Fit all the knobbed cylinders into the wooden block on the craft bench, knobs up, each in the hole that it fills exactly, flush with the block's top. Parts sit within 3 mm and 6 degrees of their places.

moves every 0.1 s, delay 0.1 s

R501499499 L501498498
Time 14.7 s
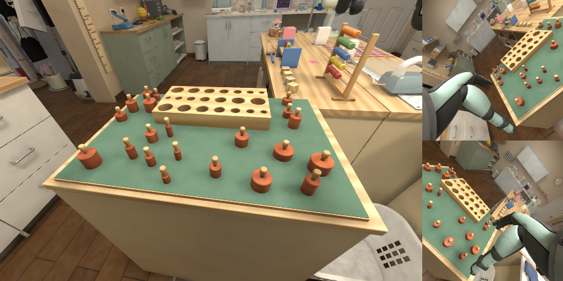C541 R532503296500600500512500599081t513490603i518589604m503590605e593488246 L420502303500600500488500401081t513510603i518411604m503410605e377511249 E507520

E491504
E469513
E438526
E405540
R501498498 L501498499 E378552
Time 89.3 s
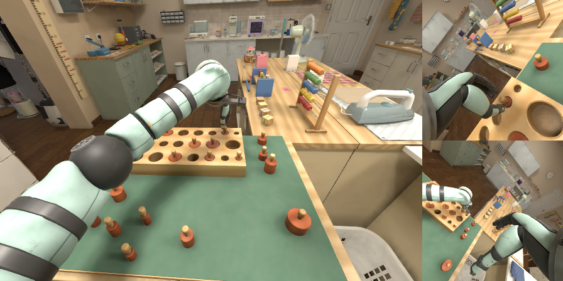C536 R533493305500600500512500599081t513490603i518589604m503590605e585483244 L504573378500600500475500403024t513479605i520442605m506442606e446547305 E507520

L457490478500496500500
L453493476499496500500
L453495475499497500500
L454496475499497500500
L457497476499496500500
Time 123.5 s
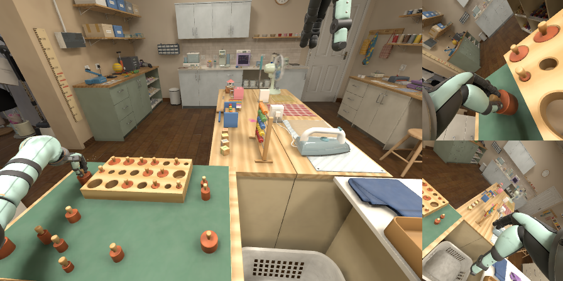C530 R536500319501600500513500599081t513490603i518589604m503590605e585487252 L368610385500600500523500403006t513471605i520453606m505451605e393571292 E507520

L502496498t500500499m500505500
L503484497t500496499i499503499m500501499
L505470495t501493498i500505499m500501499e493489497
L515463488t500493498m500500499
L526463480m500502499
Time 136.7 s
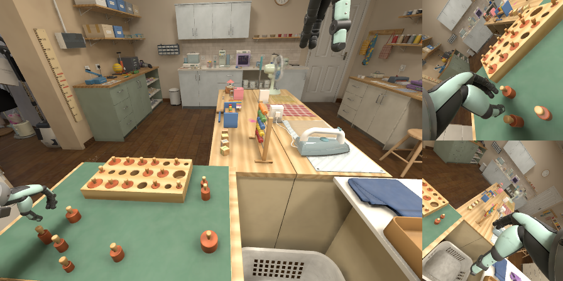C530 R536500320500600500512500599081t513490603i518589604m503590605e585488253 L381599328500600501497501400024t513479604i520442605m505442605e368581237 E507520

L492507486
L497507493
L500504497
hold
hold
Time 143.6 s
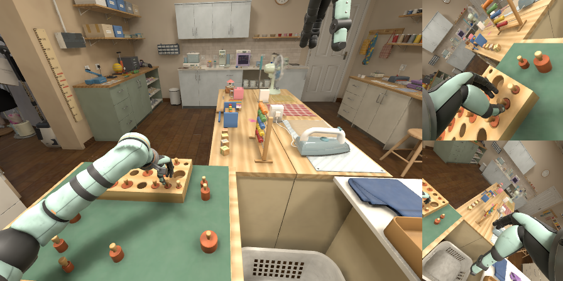C530 R536500319500600500513500599081t513490603i518589604m503590605e585487252 L459600364500600500475500403024t513479605i520442605m505442605e402581294 E507520

L527490467500495500500
L533496460500494500500
L535500457500494500500e514503507
L536502456499494500500
L536503457499494500500
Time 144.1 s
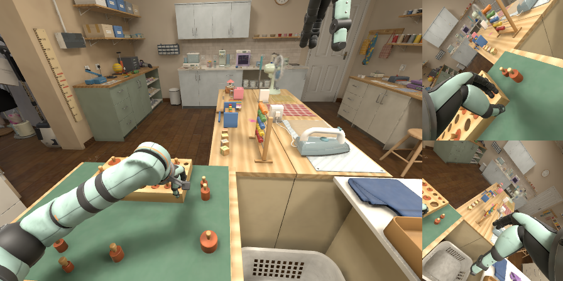C530 R536500319500600500513500599081t513490603i518589604m503590605e585487252 L476598343500600501485501401024t513479605i520442605m505442605e406581298 E507520

L534503458499494500500
L531503461499494500500
L527504466499495500500
L522505472499496500500
L517506478499497500500e519497506
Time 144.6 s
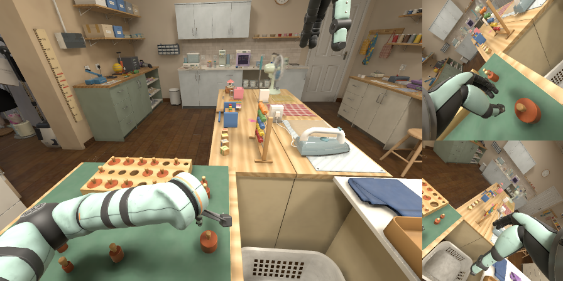C530 R536500319500600500513500599081t513490603i518589604m503590605e584487252 L492601324500600500496500400024t513479605i520442605m505442605e418575305 E507520

L511507486e513504502
L506507492
L502504496
hold
hold
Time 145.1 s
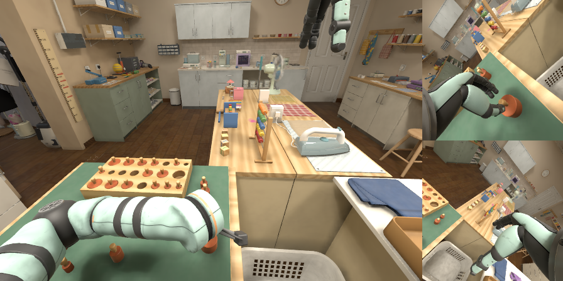C530 R536500319500600500513500599081t513490603i518589604m503590605e585488252 L495605320500600500497500400024t513479605i520442605m505442605e422576305 E507520

L500499498
L500501498t499495500i500503500m500502500
L499510499t499493500i500505500m500504500
L498518499t500493500i500505500m500504500
L499516498t500494500i500506500m500505500
L499510498t500494500i500506500m500505500
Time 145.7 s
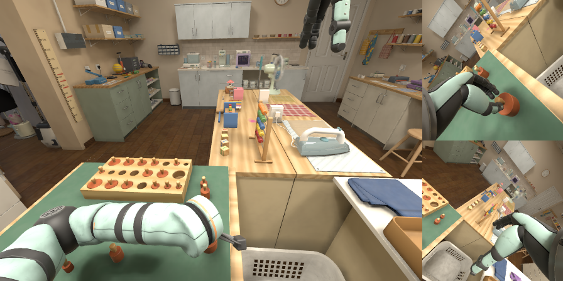C530 R536500319500600500513500599081t513490603i518589604m503590605e585488252 L495611320500600499497499400012t513472605i520448606m505447605e421582303 E507520

L500504499t500495500i500506500m500505500
L500500499t500499499i500500499m500505500
Lm500503500
L500496499t500494498i500503499m500501499
L498486502501499500500t500492498i500505500
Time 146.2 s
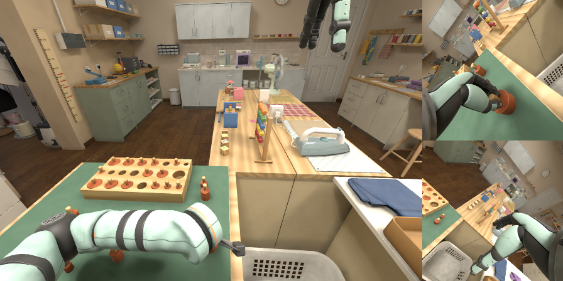C530 R536500319500600500513500599081t513490603i518589604m503590605e585488252 L495612320500600500497499400006t513470604i520450605m505452606e421583303 E507520

L495475508501497500500t500494499
L489471521500494500500i499503499m500502499e495483505
L484473533499492500500i499502499
L480478541500490500500
L478482544501489500500
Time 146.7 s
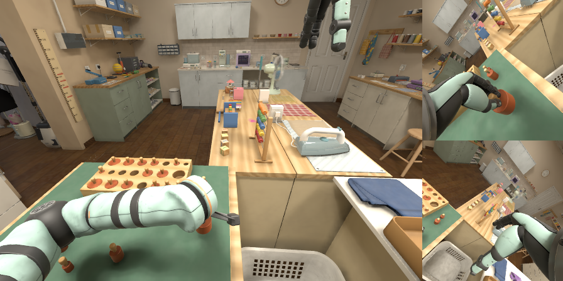C530 R536500319500600500513500599081t513490603i518589604m503590605e584487252 L489600332500600499507499400003t512467604i520453605m505450605e418574305 E507520

L477484545501489500500t501496499
L478486544501489500500t501495499i499503499m500503499e502498501
L478487545501488500500e505499502
L478488545501488500500e508496503
L478489544501489501500e510494504
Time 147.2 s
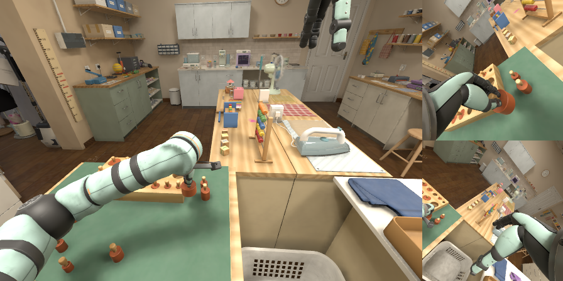C530 R536500319500600500513500599081t513490603i518589604m503590605e585487252 L476593360500600499531499405003t513467605i520453605m505451605e418571306 E507520

L479491542501489501500
L481498538502490500500
L484504532502492500500
L488510523502494501500
L493515514502496501500
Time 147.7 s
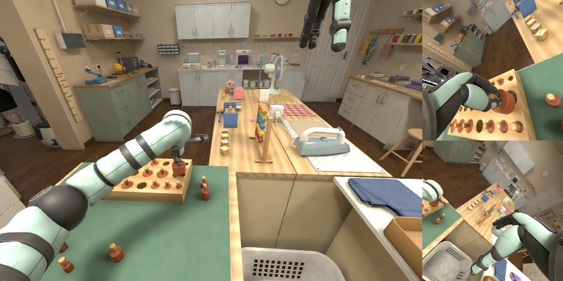C530 R536500319500600500513500599081t513490603i518589604m503590605e585487252 L467593378500600499545499411003t513467605i520453605m505451605e425568308 E507520

L496514506
L499510501501500500500
L500505499
hold
L501499498
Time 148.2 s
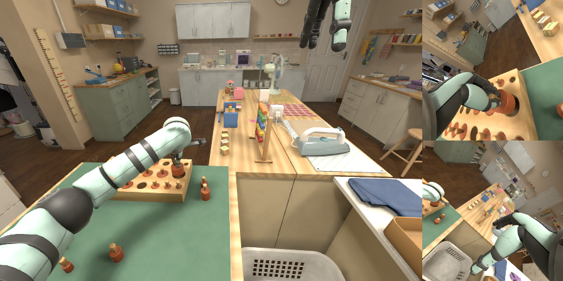C530 R536500319500600500513500599081t513490603i518589604m503590605e585487252 L465599382500600500547500412003t513467605i520453605m505451605e425570308 E507520

hold
hold
hold
L501500498
L501501497
L501501498
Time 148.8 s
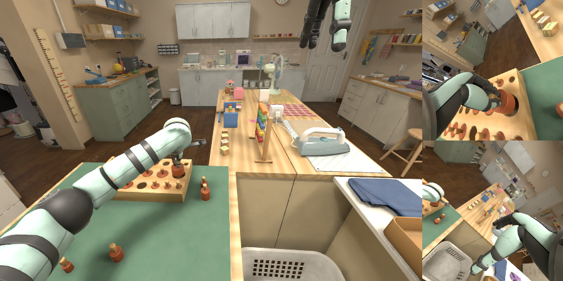C530 R536500319500600500513500599081t513490603i518589604m503590605e585487252 L466599381500600500547500412003t513467605i520453605m505451605e425571307 E507520

L501502499
L500507498
L500512498
L500516499
L500517499
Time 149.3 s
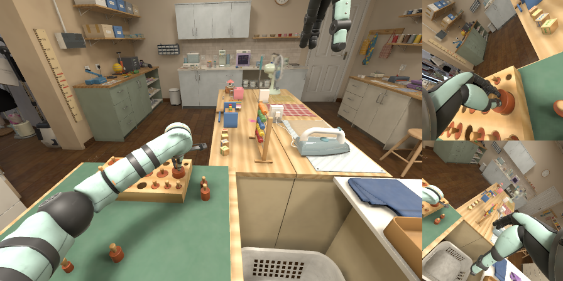C530 R536500319500600500513500599081t513490603i518589604m503590605e585487252 L466605381500600500547500412003t513467605i520453605m505451605e425574307 E507520

L500510499
hold
hold
hold
Lt500498499i500502499m500501499
Lt499500500i500501500m500501500
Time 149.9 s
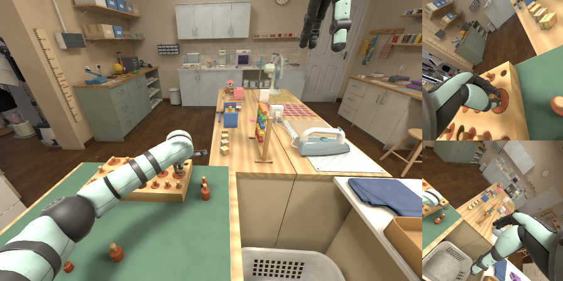C530 R536500319500600500513500599081t513490603i518589604m503590605e585487252 L466609381500600500547500412003t513467605i520453605m505451605e425575306 E507520

Lt500501500i500499500m500499500
L500498499500501500500t500502500i500498500m500498500
Lt500502500i500497500m500497500
L500497498t500503500i500496500m500497500
L500495498500501500500t500509500i500492500m500492500
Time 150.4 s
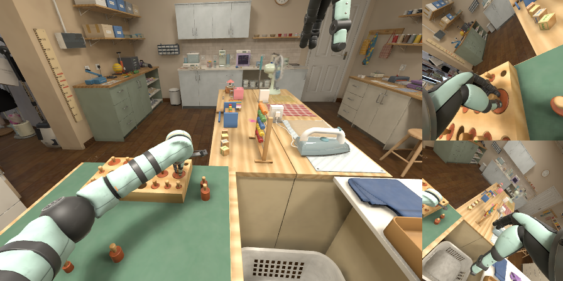C530 R536500319500600500513500599081t513490603i518589604m503590605e585487252 L466608381500600500547500412008t512469605i520450605m505448605e425575306 E507520

L500491499t500509500i500492500m500492500
L500481499i500495500m500495500
L502473497500501500500m500499500
L511475490500506500500m500502500
L521483483500512500500
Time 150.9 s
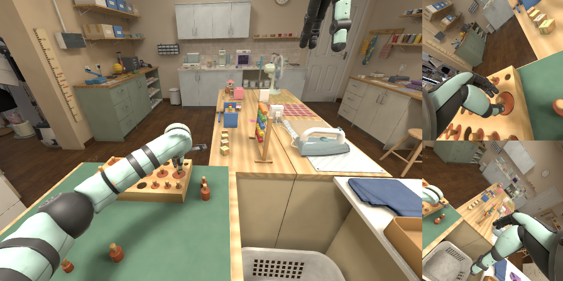C530 R536500319500600500513500599081t513490603i518589604m503590605e585487252 L467600381500600500544500410024t512478605i520442605m506441605e425571307 E507520

L528491478500516500500
L532497475500518500500
L533501475500518500500
L532503476499518500500
L527505479499516500500
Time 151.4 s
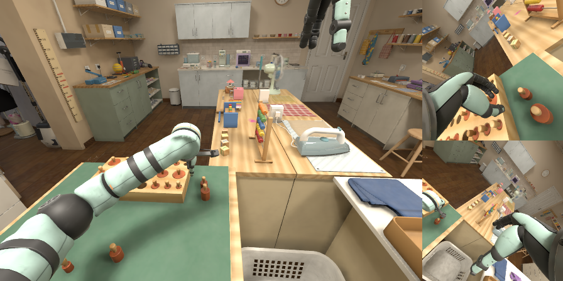C530 R536500319500600500513500599081t513490603i518589604m503590605e585487252 L485598368499600500511500401024t512479605i520442605m505442605e425574307 E507520

L522507482500512499500
L514508488500508499500
L507508494
L502505498499501500500
hold
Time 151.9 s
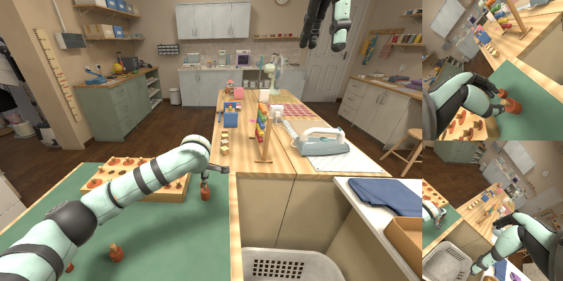C530 R536500319500600500513500599081t513490603i518589604m503590605e585487252 L492603363500600500498500400024t512479605i520442605m505442605e426578306 E507520

hold
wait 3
L499499499
hold
L499498498
hold
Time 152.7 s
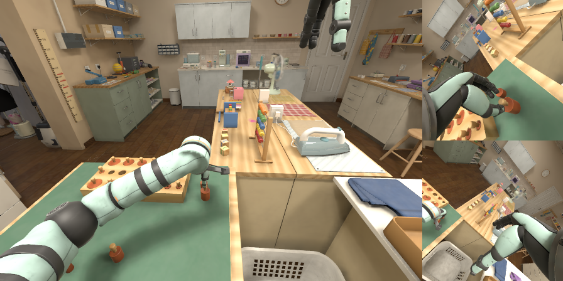C530 R536500319500600500513500599081t513490603i518589604m503590605e585487252 L491603363500600500498500400024t512479605i520442605m505442605e426578306 E507520

hold
L499509499t500496500i500503500m500503500
L499519499t500494500i500505500m500505500
L500517499t500494500i500505500m500505500
L500510499t500494500i500505500m500506500
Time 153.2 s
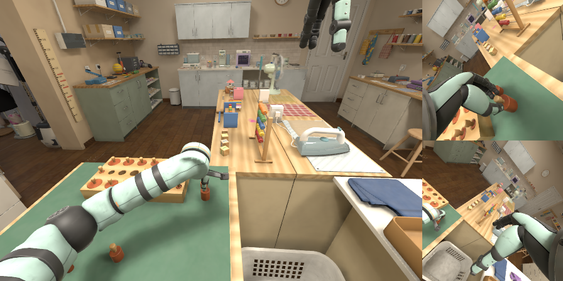C530 R536500319500600500513500599081t513490603i518589604m503590605e585488252 L491609363500600499498499400015t512474605i520447605m505447605e426581305 E507520

L500504499t500494500i500505500m500506500
Lt500494500i500505500m500506500
Lt500494500i500506500m500506500
L499496499t500499500i500501500m500506500
L498483499501501500500t501495498i499503499m500502499e498490503
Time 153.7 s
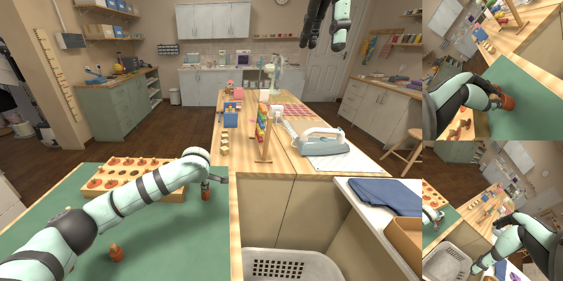C530 R536500319500600500513500599081t513490603i518589604m503590605e585487252 L491610363500600500498500400003t512469606i521452606m506454606e425582304 E507520

L495469499501502500500t501492497i499503498m500501498
L483461500500504500500
L471459501499507500500t501494498
L459467502499511500500
L449478503500513500500i499504499
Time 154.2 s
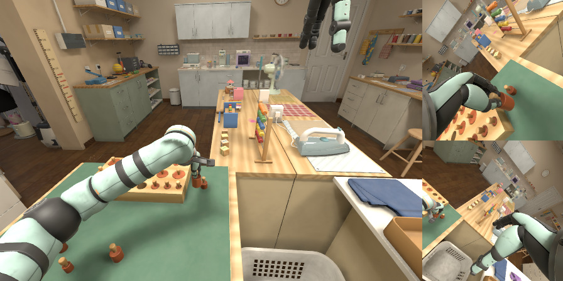C530 R536500319500600500512500599081t513490603i518589604m503590605e584488252 L479592364500600500486500401002t513467604i521451605m506454605e414573304 E507520

L445486504500514500500
L445491504500514500500
L445494504500514500500
L446497503500514500500
L451501503500513501500
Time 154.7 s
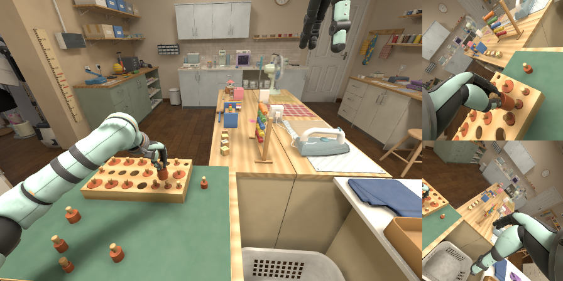C530 R536500319500600500512500599081t513490603i518589604m503590605e585488252 L446589366501600500458501409002t513467604i521451606m506454605e394572293 E507520

L458505503500511501500e487506487
L469510502499508500500e493510491
L480515500499505500500
L490515500500503501500
L497510499
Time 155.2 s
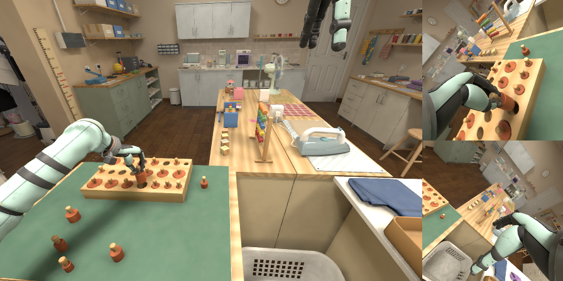C530 R536500319501600500512500599081t513490603i518589604m503590605e585487252 L433595367500600500447500415002t513467604i521451606m506454605e389575287 E507520

L501505498
hold
hold
hold
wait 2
L502498499
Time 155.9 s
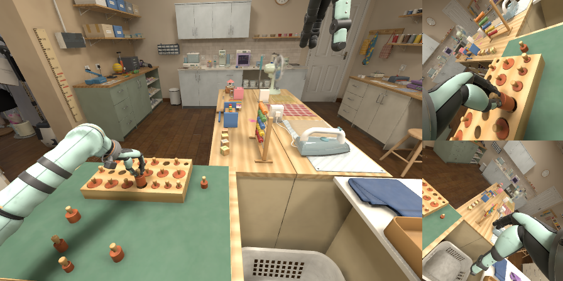C530 R536500319500600500513500599081t513490603i518589604m503590605e585487252 L433597367500600500448500415002t513467604i521451606m506454605e389576286 E507520

hold
hold
hold
L500501499
L500505499
L500510499
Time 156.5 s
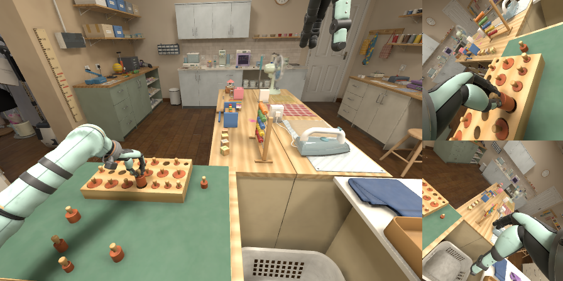C530 R536500319500600500513500599081t513490603i518589604m503590605e585487252 L433598367500600500448500415002t513467604i521451606m506454605e389577286 E507520

L500516499
L500521499
L500522499
L500513499
L501503498
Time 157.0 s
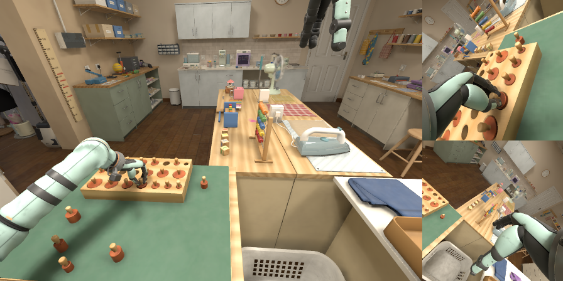C530 R536500319500600500513500599081t513490603i518589604m503590605e585487252 L433608368500600500448500415002t513467604i521451606m506454605e390582284 E507520

hold
hold
Lt500496499
Lt500499500i500501500m500501500
L500498499500501500500t500501500i500499500m500499500
Lt500501500i500498500m500498500
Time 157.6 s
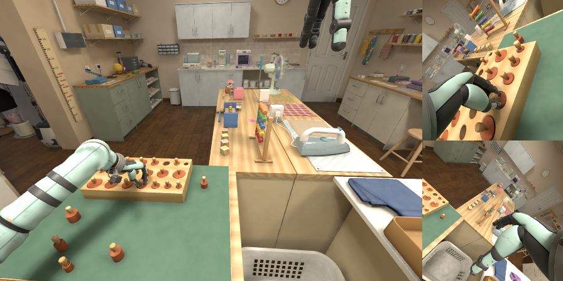C530 R536500319500600500513500599081t513490603i518589604m503590605e585487252 L433608367500600500447500415003t512468605i521451606m506454605e390582284 E507520

L501497499t500502500i500498500m500498500
Lt500503500i500497500m500497500
L501495499500501500500t500507500i500494500m500494500
L501491499t500509500i499491500m500491500
L501482499i499495500
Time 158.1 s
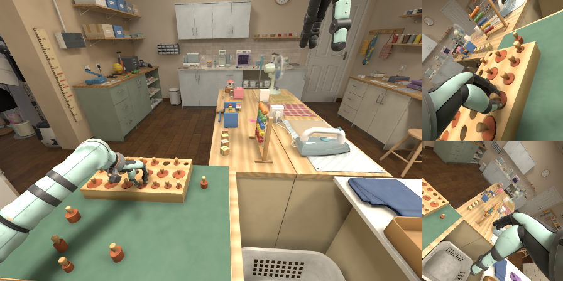C530 R536500319500600500513500599081t513490603i518589604m503590605e585487252 L433607368500600500446500416013t512473605i521446606m506448605e390581285 E507520

L501475497
L501476487500502500500
L501482475500503500500
L501490461500505500500
L501496451500506500500e477499471
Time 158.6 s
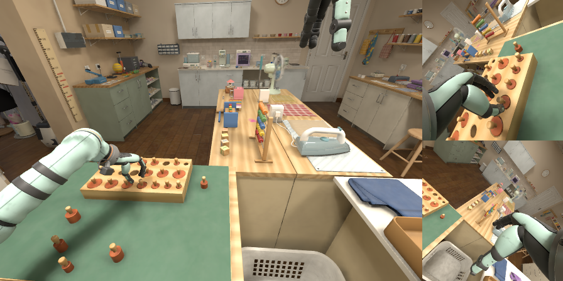C530 R536500319500600500512500599081t513490603i518589604m503590605e585487252 L433598360500600500443500417024t512478605i520442606m506442605e383576279 E507520

L501501446500507500500
L502503446499507500500
L502503447498507500500
L502504449498507500500e483496466
L502505454499506500500e488500469
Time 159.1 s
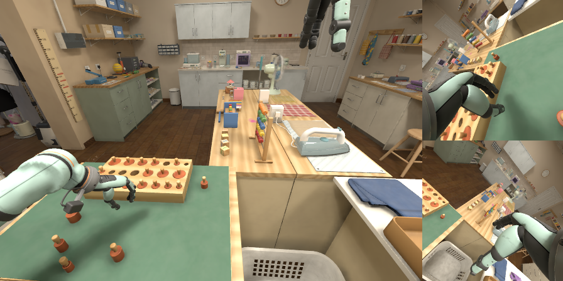C530 R536500320500600500512500599081t513490603i518589604m503590605e585488253 L434599329500600501433500426024t512478605i520442606m506442605e371574260 E507520

L502505460499505500500e491501472
L502505467499505500500
L501507474499504500500
L501508483
L501507491
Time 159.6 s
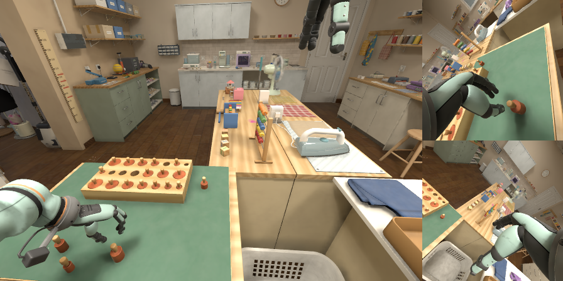C530 R536500320500600500512500599081t513490603i518589604m503590605e585488253 L434603314500600501428500431024t512478605i520442606m506442605e368576248 E507520

L501504496
hold
hold
hold
L500509499t500493500i500506500m500505500
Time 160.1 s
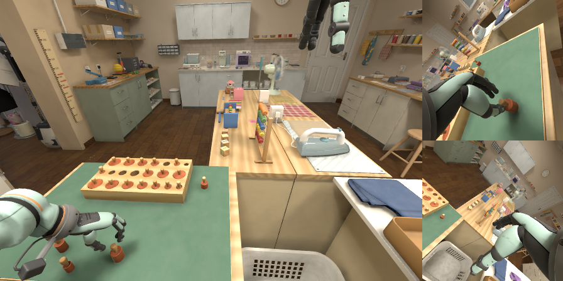C530 R536500320501600500513500599081t513490603i518589604m503590605e585488253 L434605313500600500428500431024t512478605i520442606m506442605e368577247 E507520

L499519499
L499517499t500494500i500507500m500506500
L500510499500500500500t500494500i500507500m500506500
L501504499t500495500i500507500m500506500
Lt500494500i500507500m500506500
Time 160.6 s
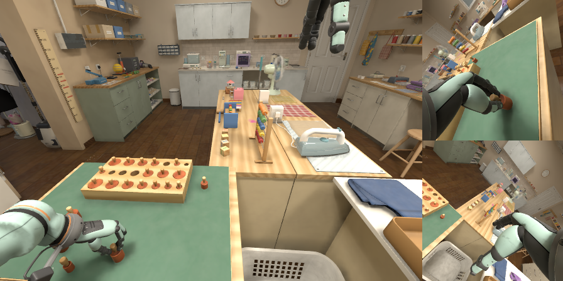C530 R536500320501600500513500599081t513490603i518589604m503590605e585488253 L434613313500600500428500431005t512470605i520452606m506452606e369582245 E507520

Lt500499499m500506499
L500496499t501495498i499504498m499502499
L499487503t501491497i498505497e499495506
L497477510500499500500i499503498e498489512
L492475523500498500500t501492498m500501499
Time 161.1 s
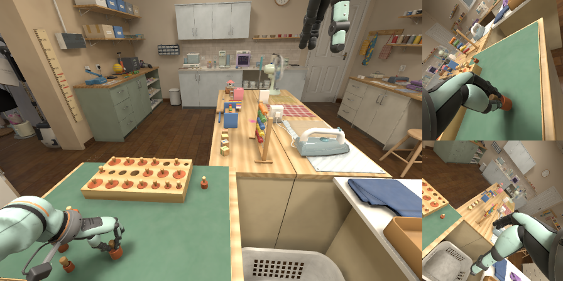C530 R536500320501600500513500599081t513490603i518589604m503590605e585488253 L433607315500600500428500431003t512469605i520454606m505453606e368579247 E507520

L487476535500496500500m500502499
L485480542500495500500
L484484544501495500500e509496529
L483486545501495500500e512501530
L483487546501495501500e514501532
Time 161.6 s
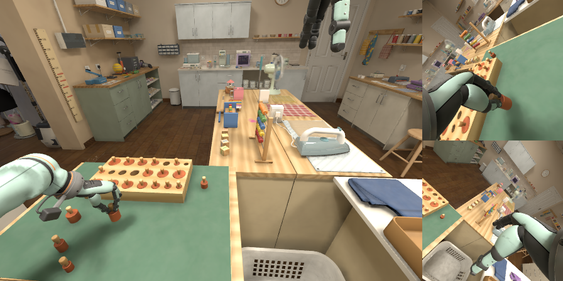C530 R536500320501600500513500599081t513490603i518589604m503590605e585488253 L425598338501600499434500425002t512468605i521454606m505453605e372574262 E507520

L484487546501495501500e517500534
L484487546501495500500
L484487545501495500500
L484488545501495501500
L485490545502495501500
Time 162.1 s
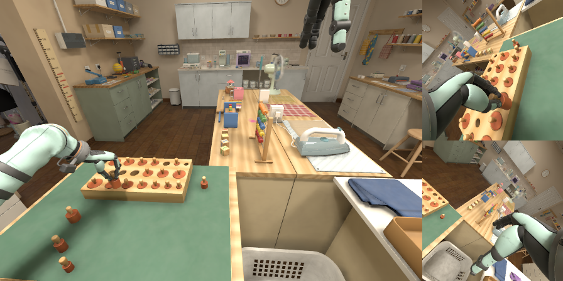C530 R536500319501600500513500599081t513490603i518589604m503590605e585488252 L415592364501600498441499419002t512468605i521454606m505453605e382572281 E507520

L485493544502495501500
L486499538501495501500
L489505532501496501500
L493512522502497502500
L496516513
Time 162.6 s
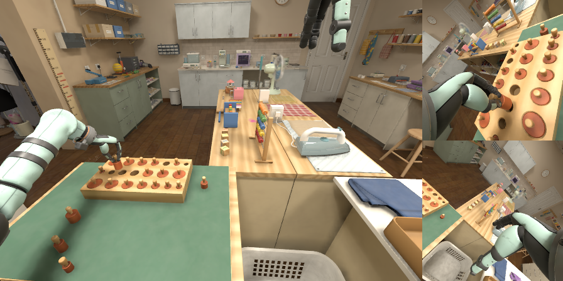C530 R536500319501600500513500599081t513490603i518589604m503590605e585487252 L408593384501600499447500415002t512468605i521454606m505453605e396567295 E507520

L498514506501499501500
L501510501
hold
Lt502494498i498505498
hold
